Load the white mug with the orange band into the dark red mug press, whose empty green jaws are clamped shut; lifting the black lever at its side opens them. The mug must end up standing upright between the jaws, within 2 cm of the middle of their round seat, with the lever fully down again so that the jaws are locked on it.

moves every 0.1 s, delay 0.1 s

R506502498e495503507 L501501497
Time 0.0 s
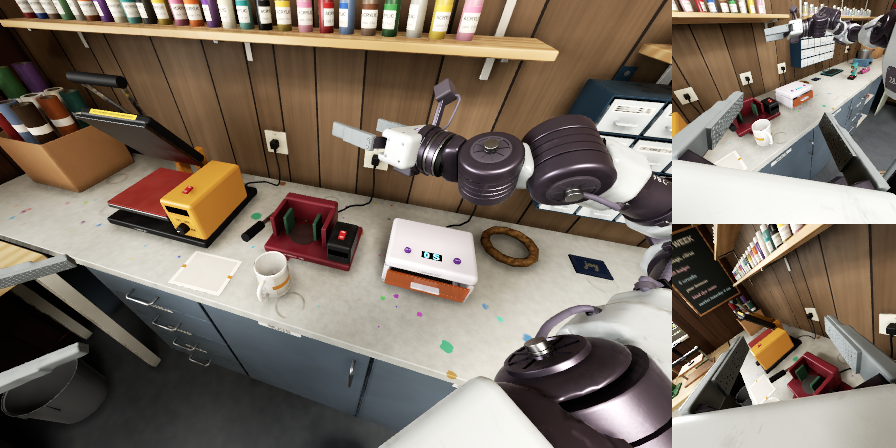C543 R511549366436507576576519562104e621557299 L423572290585508553547534419104e372589187

R506500498501500501500
R506499498
R504503498e490521516 L501500497
R503503499e489521517
R502501499e489518517
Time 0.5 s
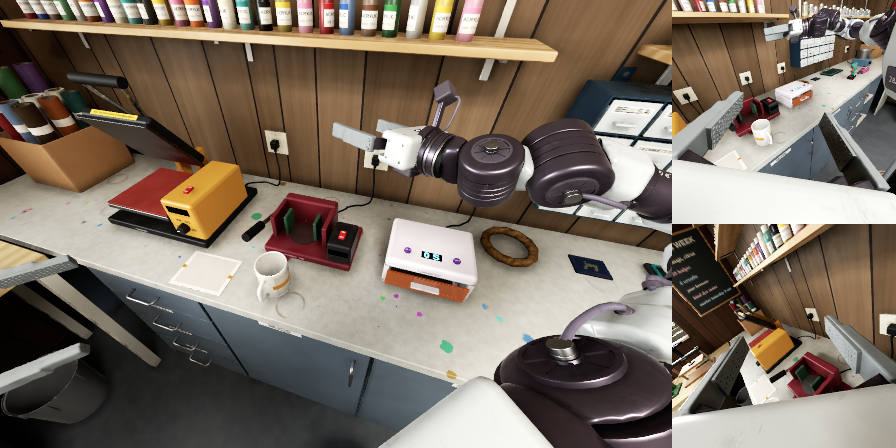C543 R512550366436507577576519562104e623552296 L423572290585508553548534419104e372589188

R501501499500499500500
hold
hold
Re490514516
hold
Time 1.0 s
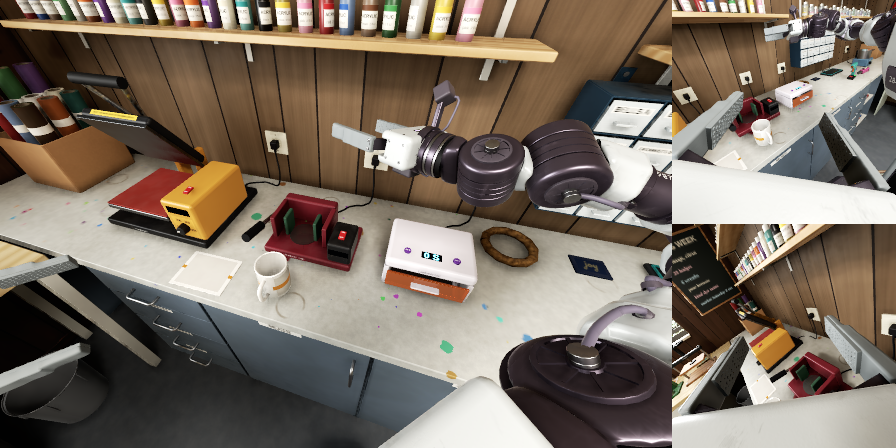C543 R511550366435507576576519563104e623552296 L423572290585508553548534419104e372589187

Re490513516
hold
Re490513516
Re490513516
Re490512516
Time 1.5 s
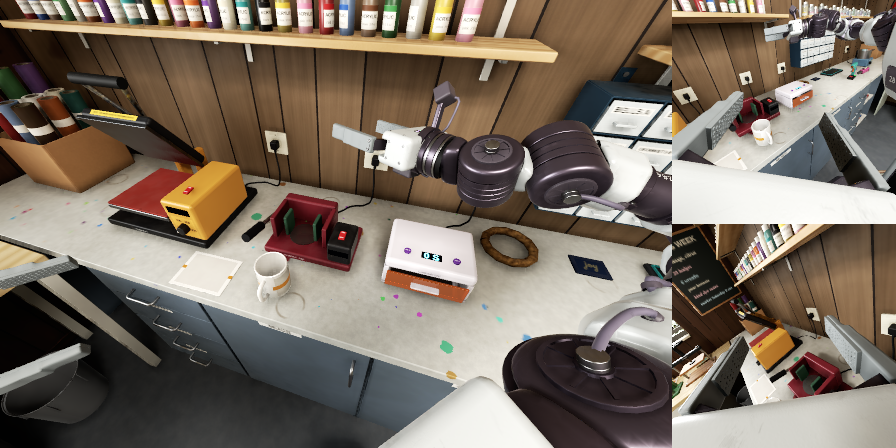C543 R511550366435507576576519563104e623552296 L423572290585508553548534419104e372589187

Re490512516
Re490511516
Re490511516
Re490510516
Re490510516
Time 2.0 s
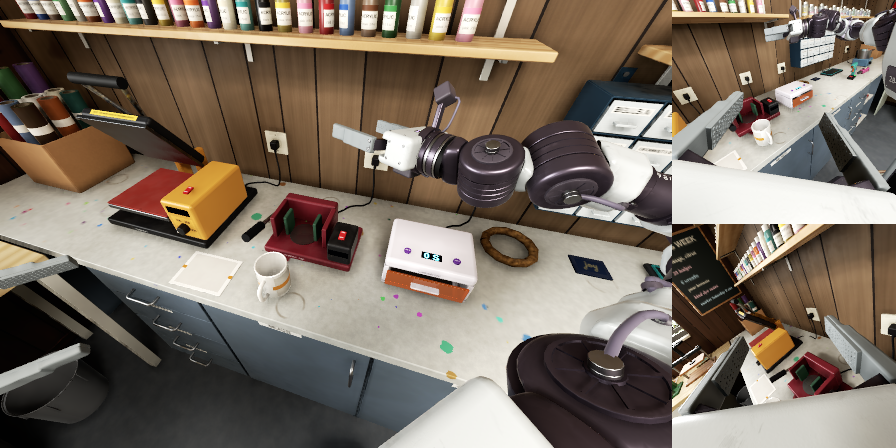C543 R511550366435507576576519563104e623553296 L423572290585508553548534419104e372589187

Re490510516
Re490509515
R502499498e490509515
R502499498e490509515
R499503496e488510519 L501502500499499500460
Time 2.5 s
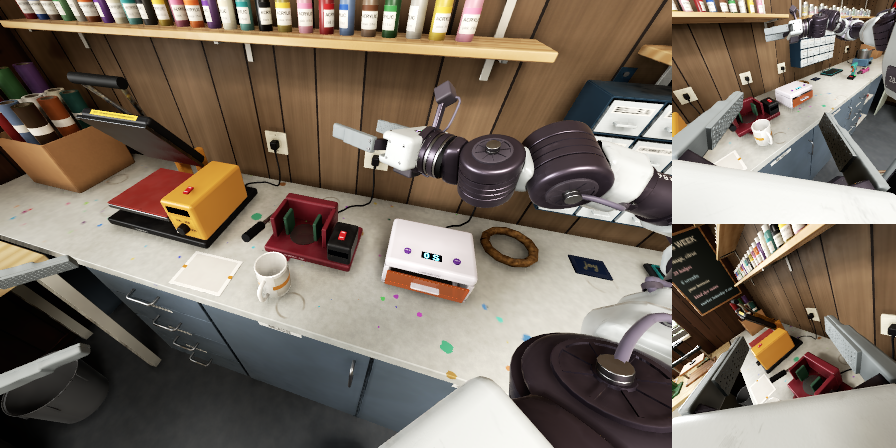C543 R512550366435507576576519563104e623553296 L423572290585508553548534419104e372589187

R493511494498499497500e483509525 L502504506498497501460
R485520491495498494500e476505534 L504508514495494501460
R476530488492497490500e468493543 L505511524492491502460
R473533487492497489500e468452533 L506512526491490502461
R476526488494497490500e471441523 L505510521493491502500
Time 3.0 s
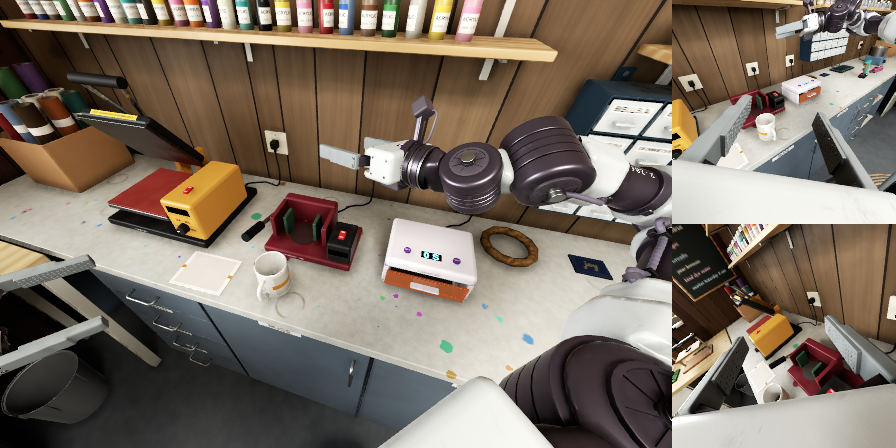C543 R504560363434519573575517564104e618553304 L425575298579514559554528421077e371590192

R482525486494498491500e471427514 L504508515494493501500
R486525486494499489500e465413510 L504506512495494501500
R489525487495500489500e458412508 L503507512495494501500
R489530486494501487500e447420512 L503509517494493502500
R482540482491500485500e431439523 L504513526491490503500
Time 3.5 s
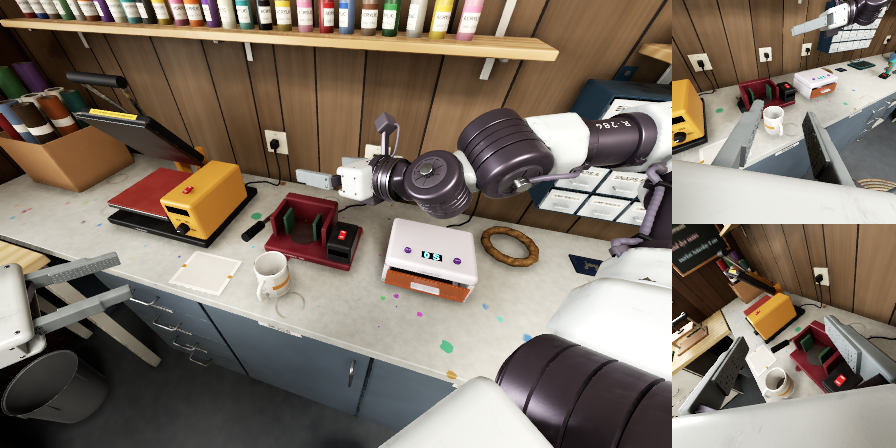C543 R495569359435531569575513565104e607529310 L427579307572523566563521425052e371591200

R470549475489497484500e418463535 L506516534488487503500
R465552474488496484500e414483538 L507517537487486503500
R466549476489497485500e417499535 L508517537487486503500
R467547481490498486500e425516533 L509517536487486503500
R468547483491498487500e435528530 L509517535487486503500
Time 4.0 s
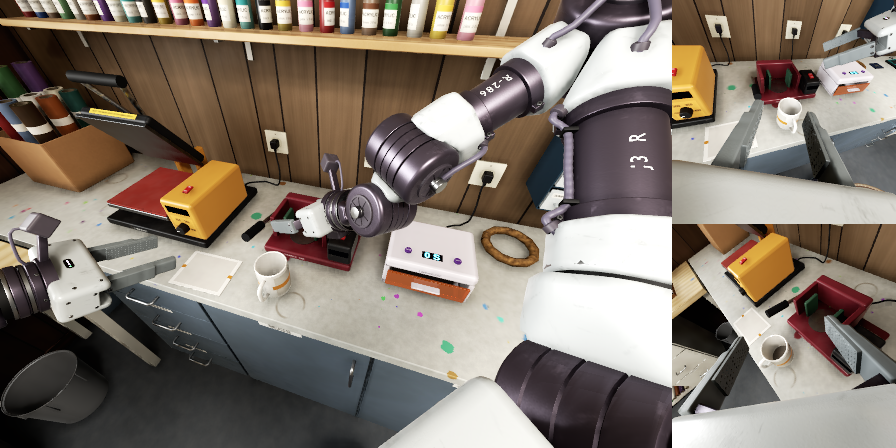C543 R480592349444559558575505566104e571509321 L430587325555540573577510437052e373590219

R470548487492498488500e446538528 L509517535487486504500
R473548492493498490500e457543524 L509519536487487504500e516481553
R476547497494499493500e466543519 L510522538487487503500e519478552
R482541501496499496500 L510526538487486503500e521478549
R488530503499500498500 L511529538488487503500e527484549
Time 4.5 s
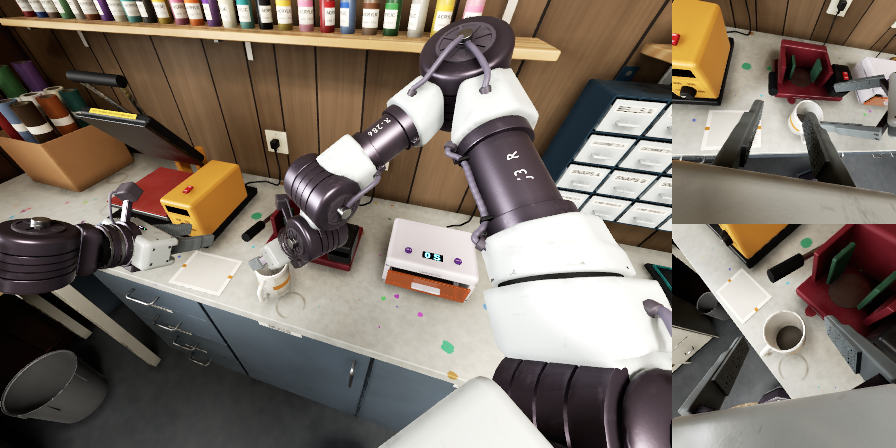C543 R465617346454575548573501568104e543522332 L434597344536560572589502454052e379581244

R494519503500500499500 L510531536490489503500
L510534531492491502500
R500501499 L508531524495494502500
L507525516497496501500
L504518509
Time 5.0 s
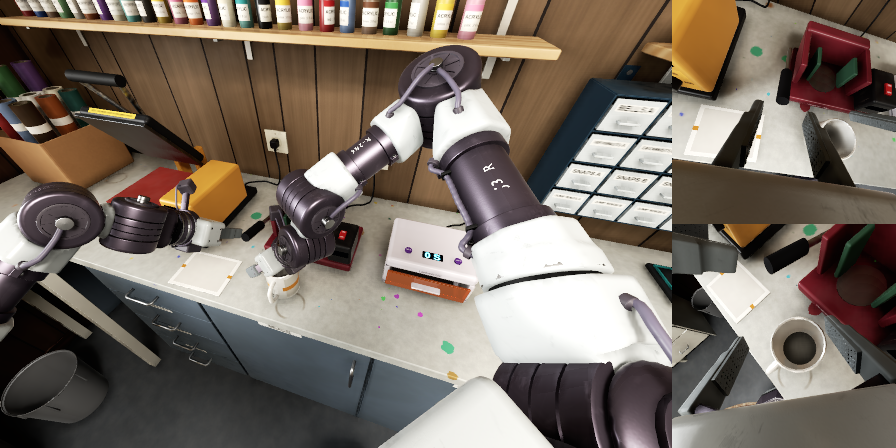C543 R462623347455576547572500569104e539529334 L438613361522571567595501468052e391578262

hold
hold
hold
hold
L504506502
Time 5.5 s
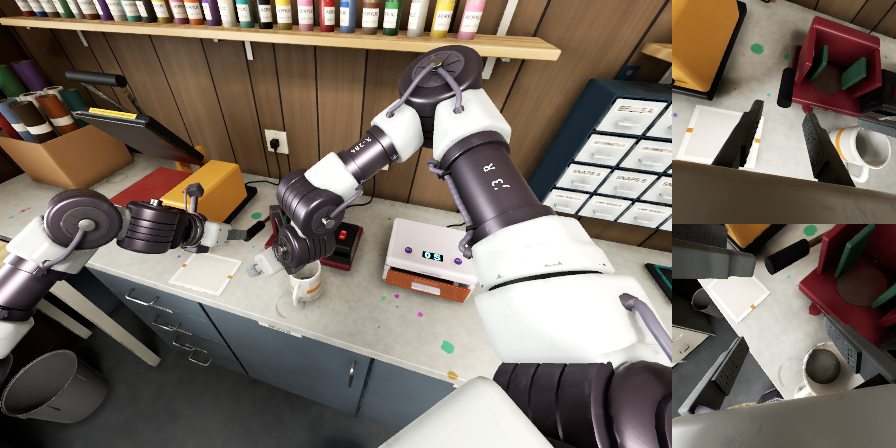C543 R462623347455576547572500569104e539529334 L439616363521571567595500470052e394580263

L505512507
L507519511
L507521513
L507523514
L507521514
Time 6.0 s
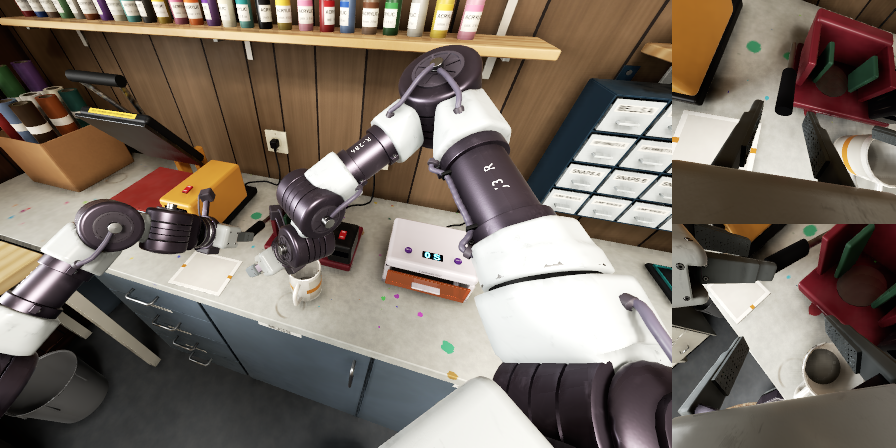C543 R462623347455576547573500569104e539529334 L442625370521571567595500469052e398584266

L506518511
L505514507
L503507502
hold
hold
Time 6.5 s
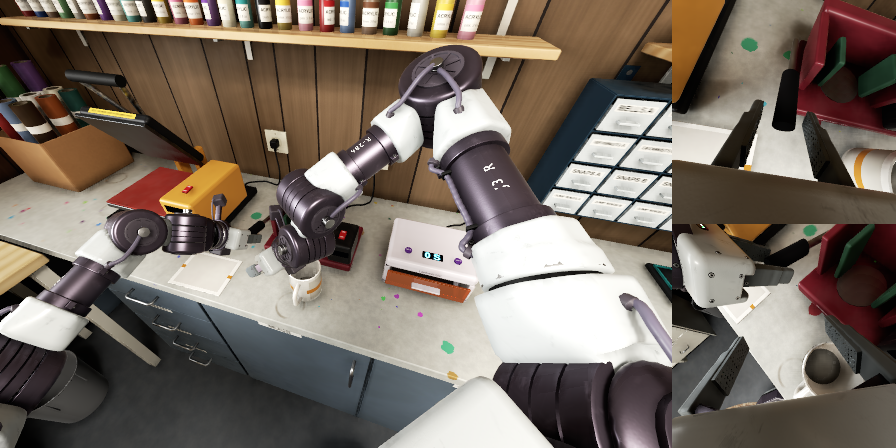C543 R462623347455576547572500569104e539529334 L443631374521571567595500470052e402586268

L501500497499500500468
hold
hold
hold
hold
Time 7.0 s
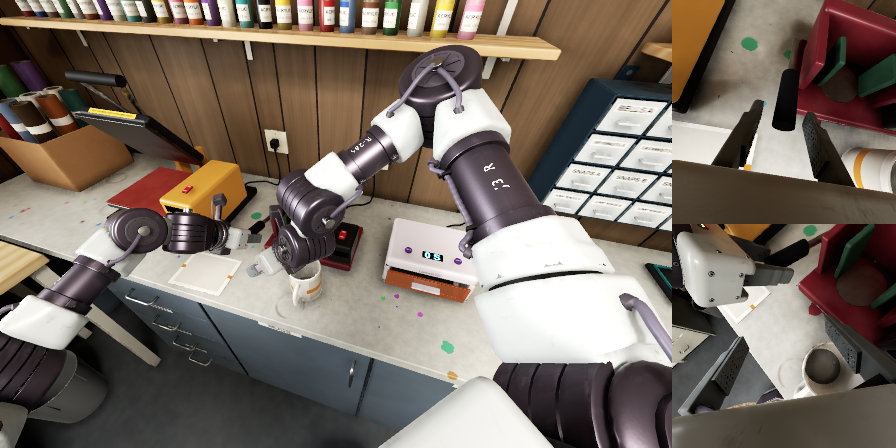C543 R462623347455576547572500569104e539529334 L443631374521572566595500470052e402585268

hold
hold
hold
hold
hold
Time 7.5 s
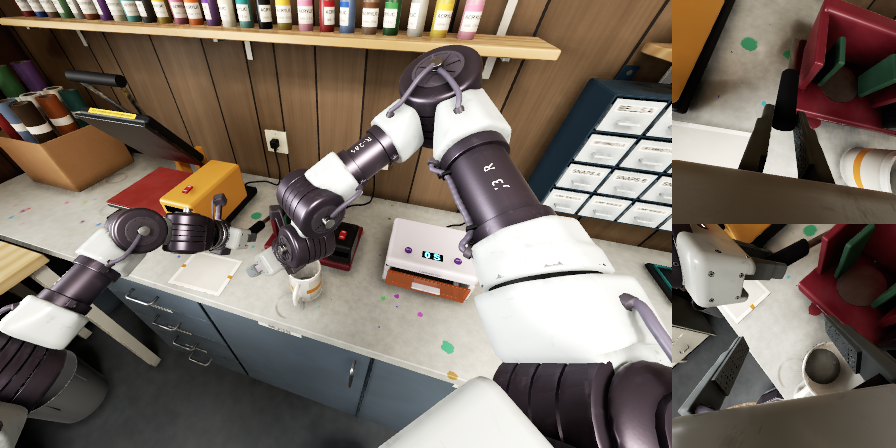C543 R462623347455576547572500569104e539529334 L443631374521572566595500470026e402585268

R501501496 L501499498
R508501495 L502492500501500499500
R517501494 L503482504501500499490
R526500494500501500500 L505468511503500499500
R532500492 L508458518504499499500
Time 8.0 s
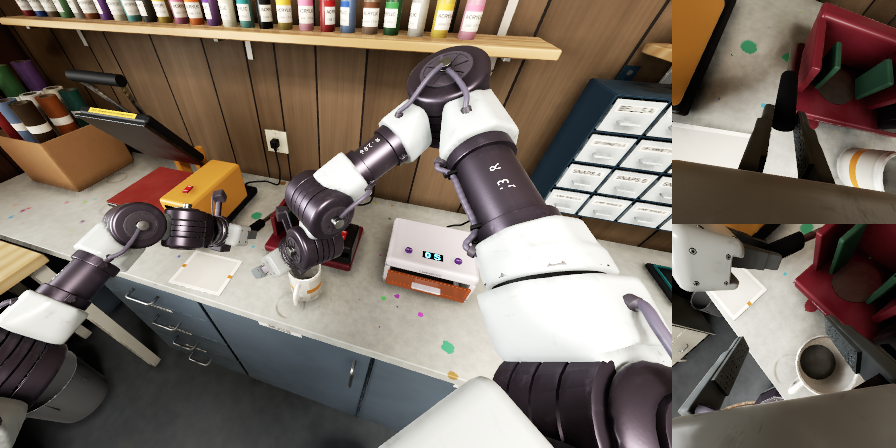C543 R467623346455576547573500569104e542529334 L444627375522572566595499469026e403584269

R530500492499501499500e530513504 L510456525504500499500
R523501494e526517504 L512458530504500499500
R512502496e516516504 L513462535505500498500
L514468536504500498500
R500501498 L515476531504500499500
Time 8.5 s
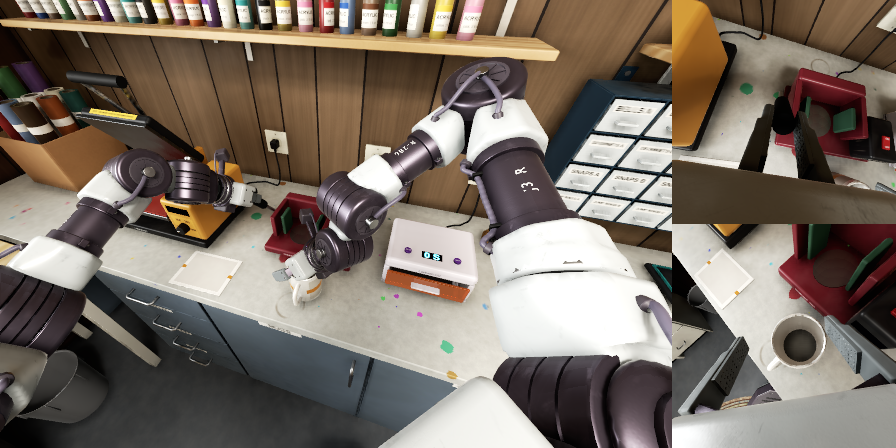C543 R478624345456577547573500568104e554532336 L449606393523567571595500470026e414567282

L518483523504502499500
L519487516
Re501509502 L516496508502501498500e547475516
L509499502501500498500e540475512
L505497499502500499500e532480507
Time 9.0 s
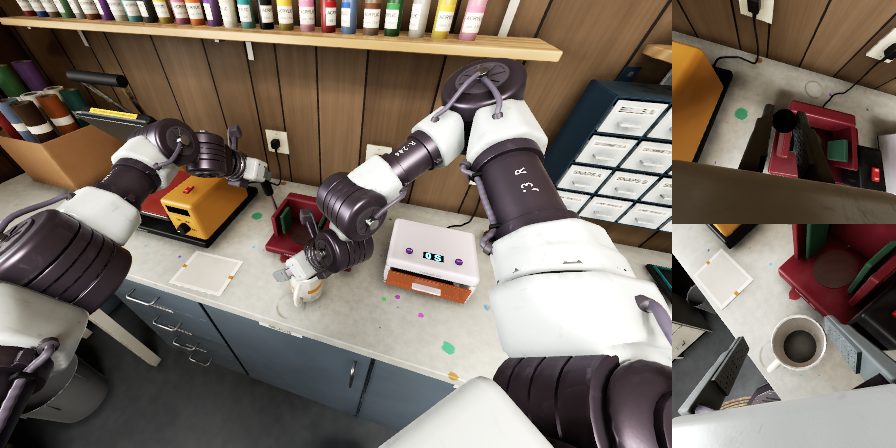C543 R478624345456577547573500568104e554532335 L453601404523565572595499470026e428557287

L505497499e531487506
L505499495501501500500e527495505
R499500496 Le522504504
Le520509504
Le519511505
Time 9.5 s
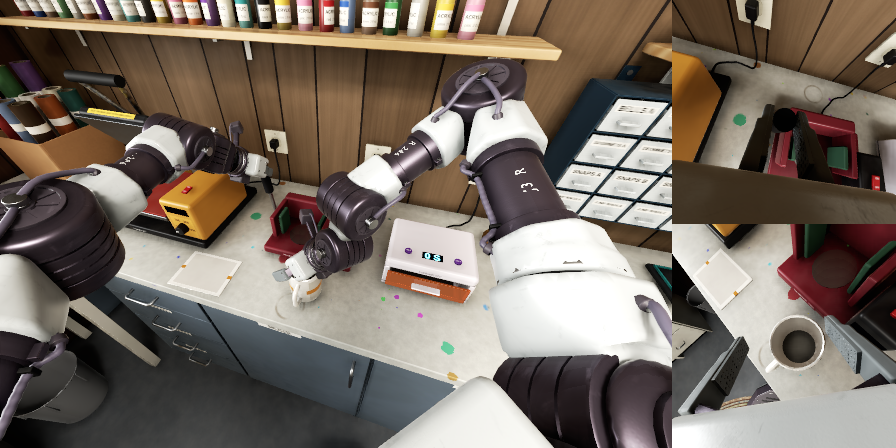C543 R478624344456577547573500568104e554532335 L454600407523564573595500470026e432548287

Le519510505
Le519510505
L502501486500501499500e522509505
Le521508505
R500500496
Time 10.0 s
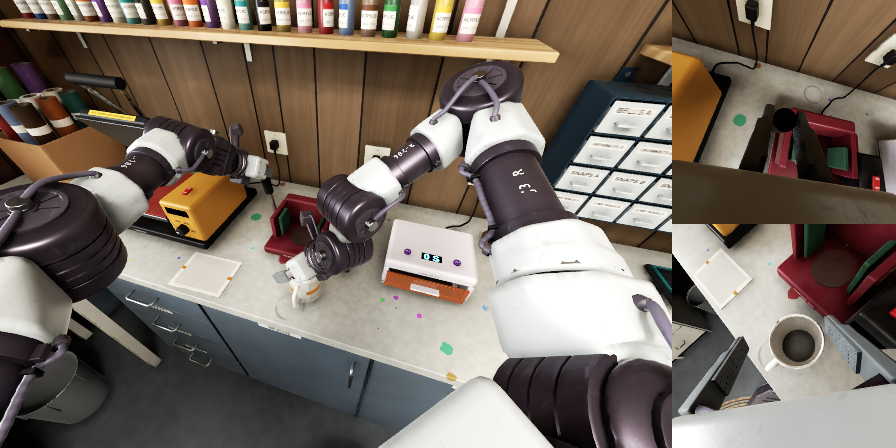C543 R478625344456577547573500568104e553533335 L453601407524564573595500470025e431549287

R506502496
R511507496
R507515500
R498521504 L503501485
R492520505
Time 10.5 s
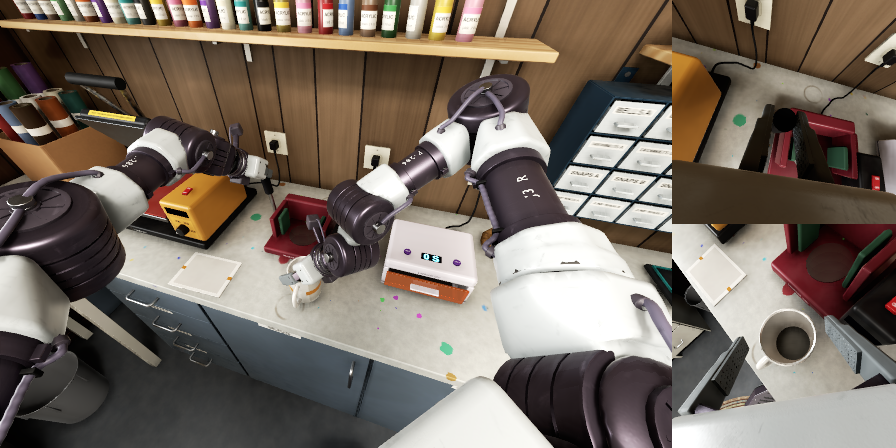C543 R480629345456577547573500568104e558537335 L453601407524564573595500470025e431548287

R493516503
R496508499
hold
hold
R499500496501501500460
hold
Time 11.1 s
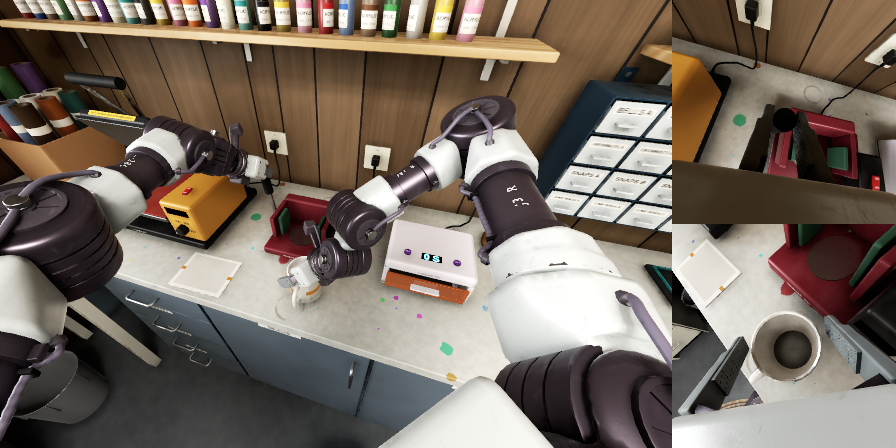C543 R479634347456577547573500568104e558544336 L453601407524564573595500470025e431548287

R499500496500500499500
L503502485
R499499496
hold
hold
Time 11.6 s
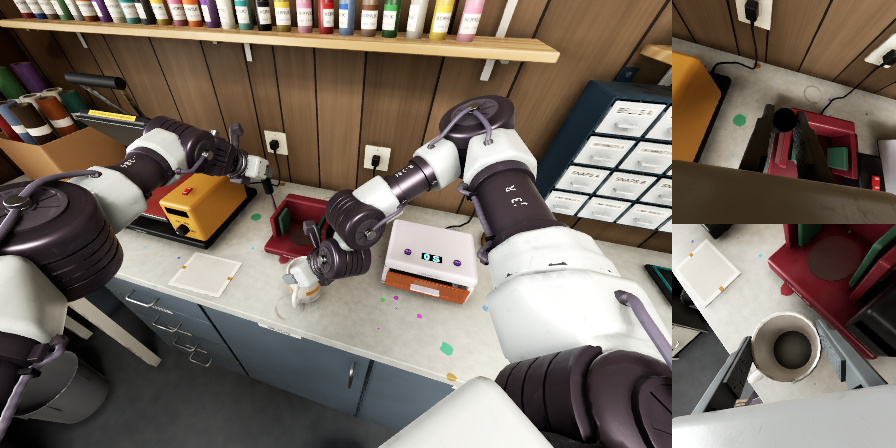C543 R479634348456577547573500568079e557544336 L453601407524564573595500470025e431548287

L504502485
R499498496
R499491496
R499482497
R496473502500502500500
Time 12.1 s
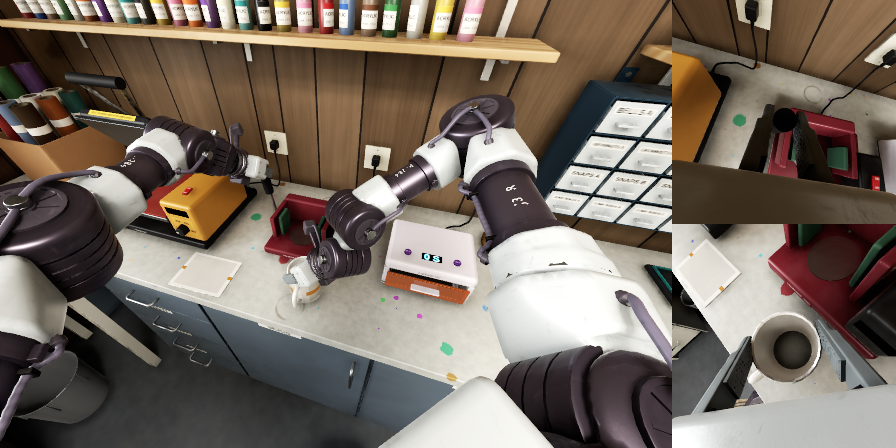C543 R479633348457577547573500568079e557543336 L453601407524564573595500470025e431548287

R493471509500505500500e491480497
R488477522501509500500e483487499
R484487531501511500500e477497501
R483494535501512500500e474504502
R485497532501511500500e474507502 L505502485
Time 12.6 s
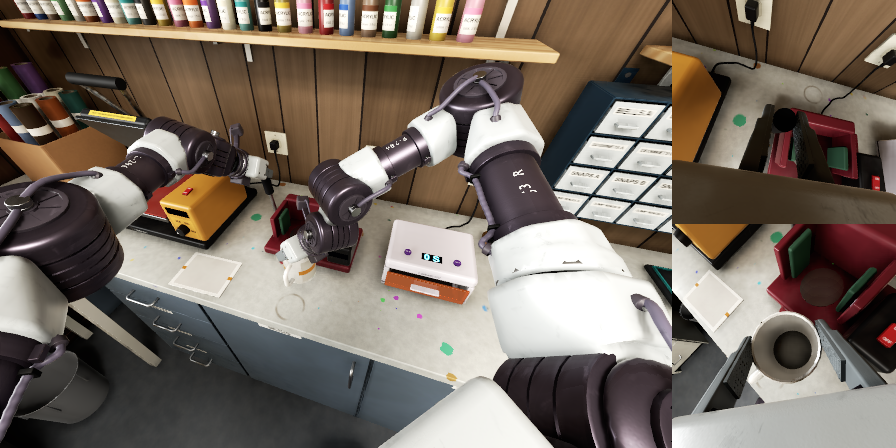C543 R474623359463577552581500558079e550533335 L453601407524564573595500470025e431548287

R488498525500509500500
R491498516500506500500
R495498506
R499499499 L506502484
hold
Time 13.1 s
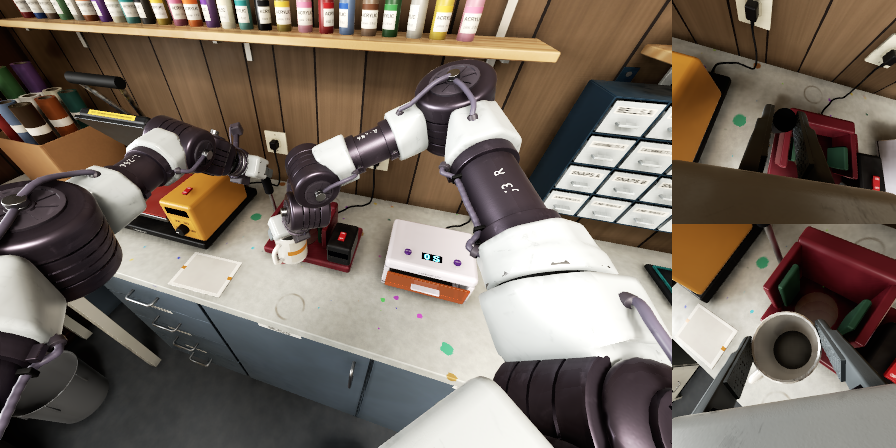C543 R469622370469577556587500549079e545533335 L453601407524564573595500470025e431548287

L506502484499502500500
hold
hold
R499499498
R502500505 L506503484
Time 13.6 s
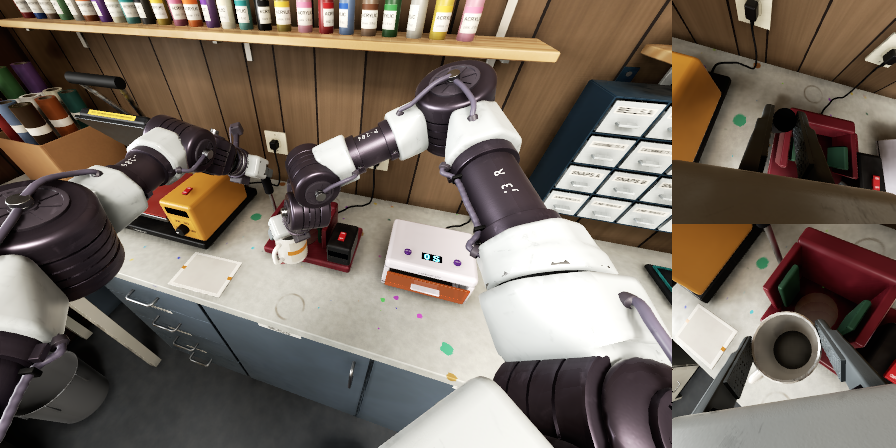C543 R469622370469577556587500549079e545533335 L453601407524565573595500469025e431548287

R505500514
R508500525
R509500532
R510501535500501501500
R509503532
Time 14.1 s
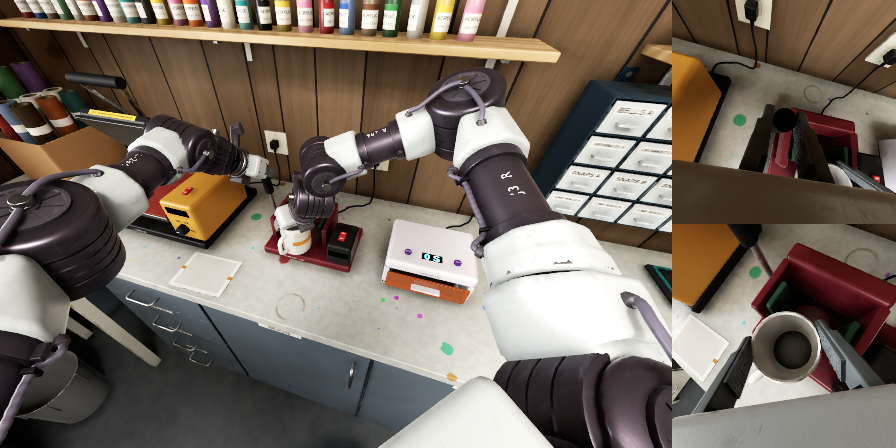C543 R472623381469577556587500549079e550535335 L454601407524565573595500469025e432548287

R507506523
R504509513 L507503483
R502507503
hold
R501500496
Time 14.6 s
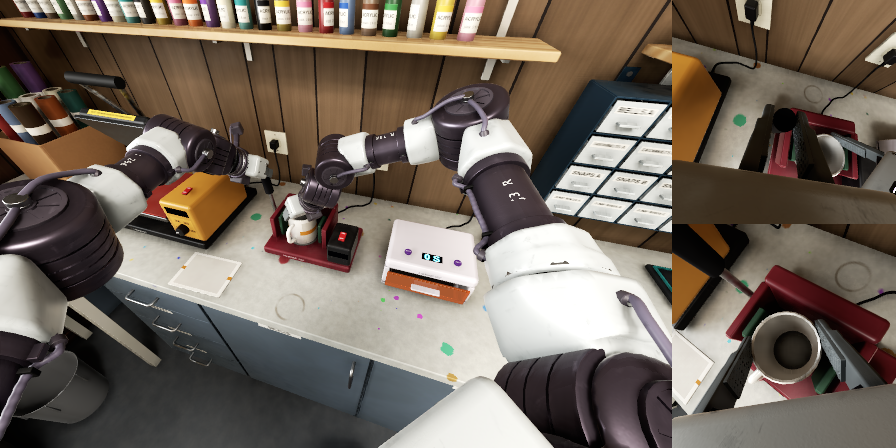C543 R475626393469577556588500548079e553540336 L454601407523565573595500469025e431548287

hold
hold
R500501497500500499516
L508503483
hold
hold
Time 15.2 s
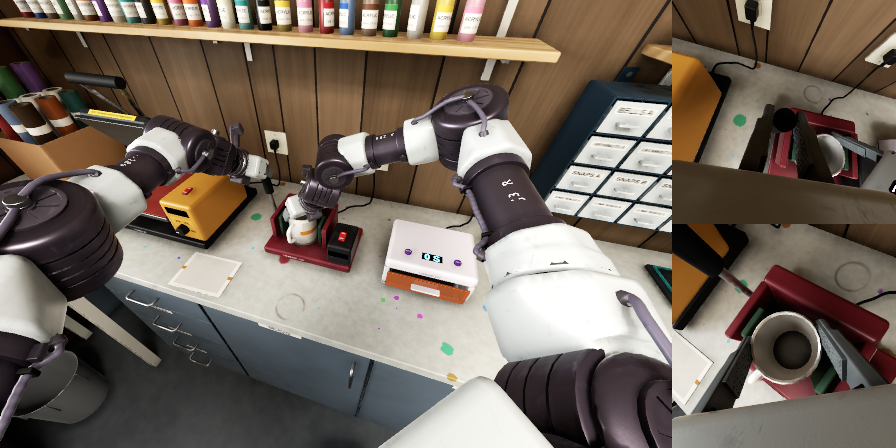C543 R475627393469577556587500548084e553540336 L454601407524564573595500469025e431548287

R500499496
hold
R502495495 L508503483499502499500
R503487492e491498500
R506477488e495492499 L509503483
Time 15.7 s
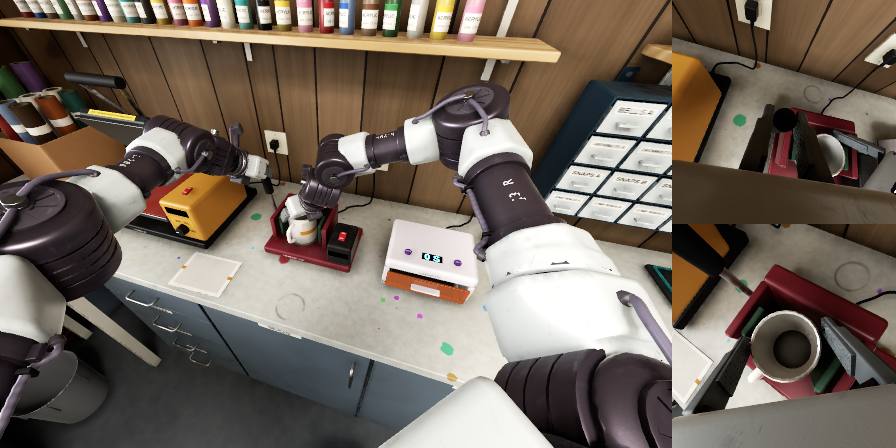C543 R476625392469577556587500549095e554540336 L453601407524564573595500469025e431548287

R509470483e500486497
R513467479e505486496 L510506481
R518468477e509486495 L511505476499503499500e508518503
R520470476e511487494 L510505471499503500500e499519501
R521470475 L503508464498503500500e485520496
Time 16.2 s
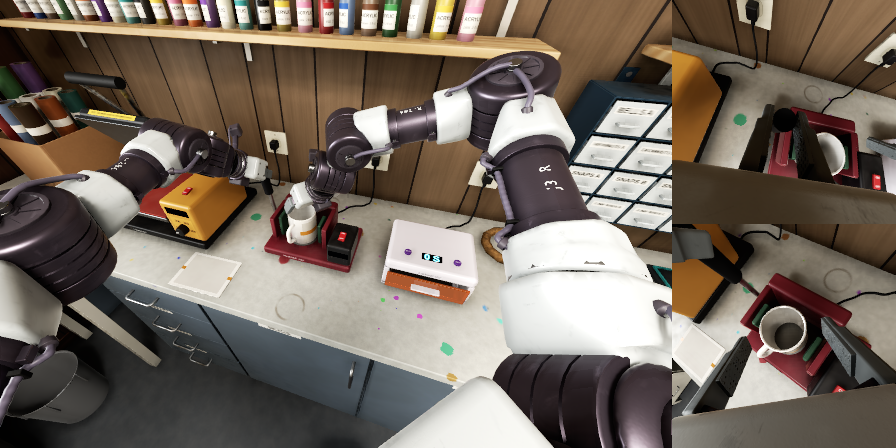C543 R482610384469576556587500549095e561530332 L453601405523564573595500470026e428549286

R519471475 L494512457497502500500e473515491
R515476478 L490520452496501501500e472516487
R511483483 L489527451
R505491489 L489535453495501502500
R502496494 L490540459495501502500
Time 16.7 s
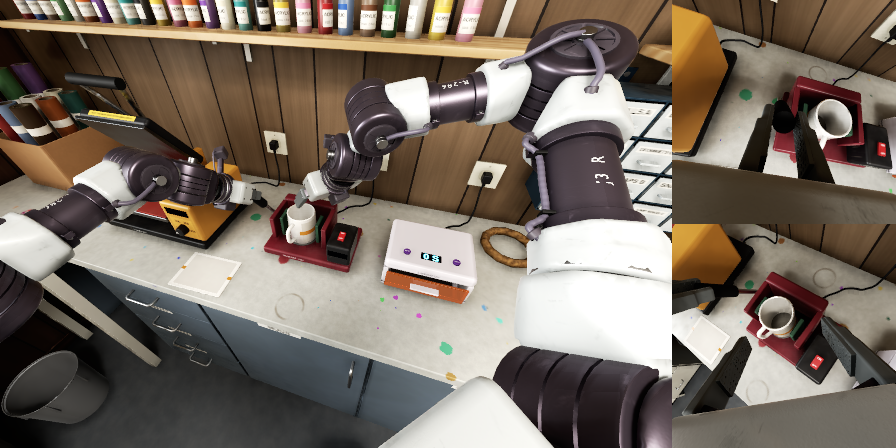C543 R490598376469577556587500549095e572521327 L447610386523566572595500470026e404559275

L491543465494501502500
R502500497 L493545471495500502500
L495541478495500501500
L497535484
L499526490
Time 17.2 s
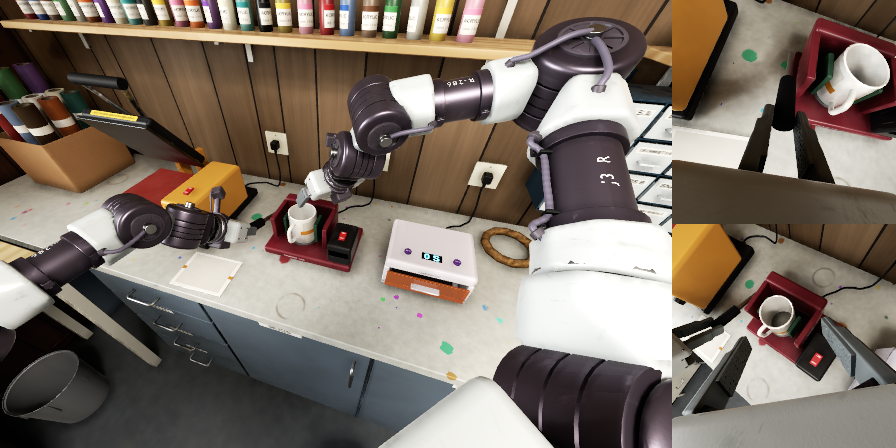C543 R491598376469577556588500548095e572521328 L443628375522571567595500469026e398568271

L500520493
L500516494498500501500
hold
hold
hold
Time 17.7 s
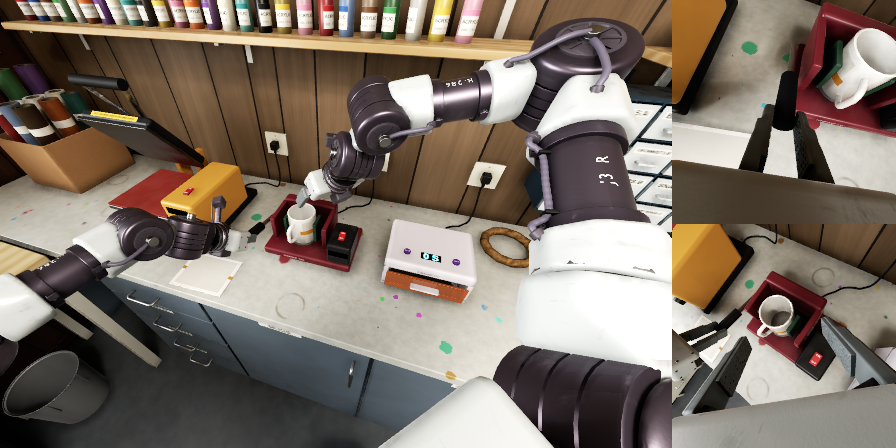C543 R491598376469577556588500548095e572521329 L442631375521570568595500470026e396571270

hold
L501515495497500500514
hold
hold
hold
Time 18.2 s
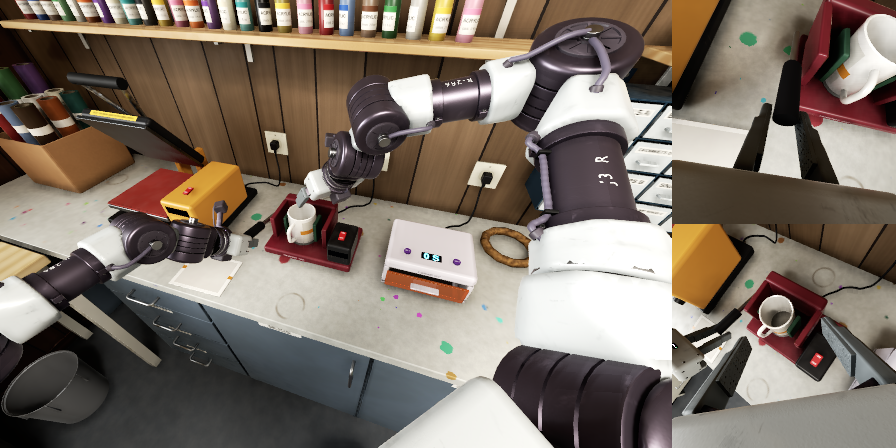C543 R491598376469577556588500548095e572521327 L443635374522571567595499470039e397573269

hold
R501499496 L500499495
L499498495500500501512
L498492492
L497482487
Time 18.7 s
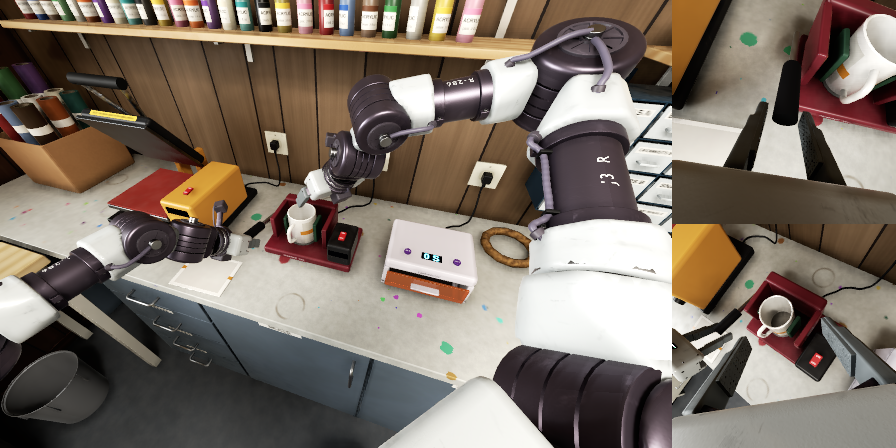C543 R491598376469577556587500548095e572521328 L443634372521572567595500470046e396572269

R500500497 L495471480
L494464475
L493459473
L493458473
L493459474
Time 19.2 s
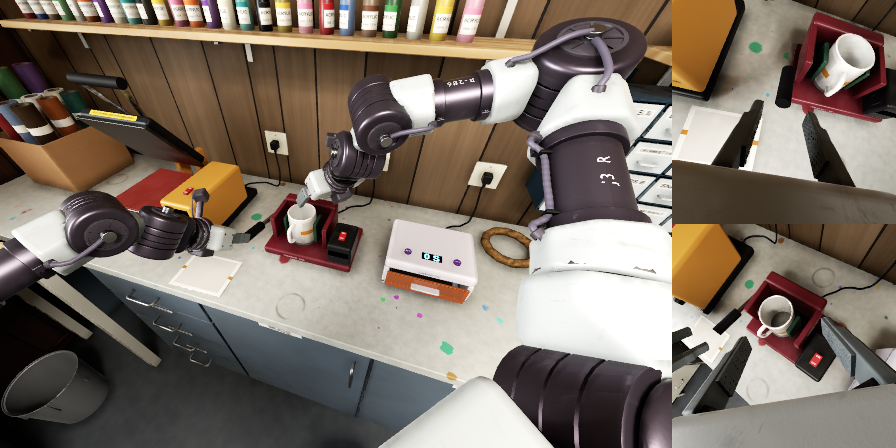C543 R491598376469577556587500548095e573521328 L439618363521571567595501470052e389564263

L494465476
L496473481
L499481487
L500491493
L501498496
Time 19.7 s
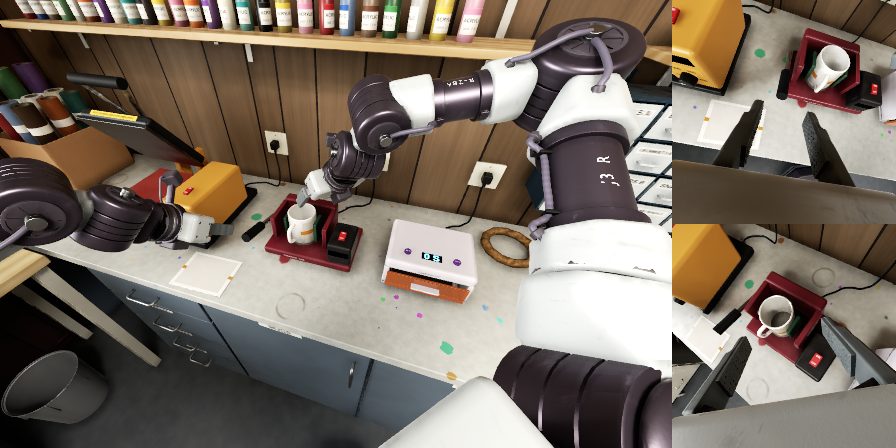C543 R491598376469577556587500548095e573521328 L437603354521571567595500470052e384554257

hold
R500500497 L501500498
hold
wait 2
L502500496
hold
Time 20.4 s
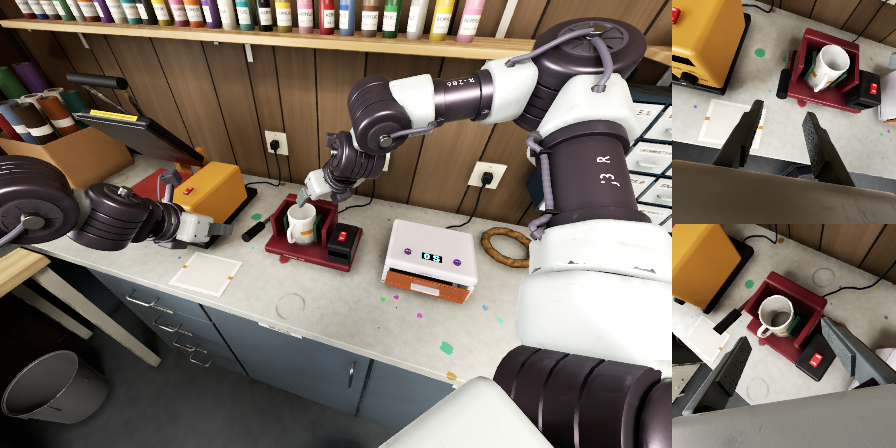C543 R491598376469577556587500548095e572521328 L437603354521572567595500470052e383553257

hold
hold
hold
hold
hold
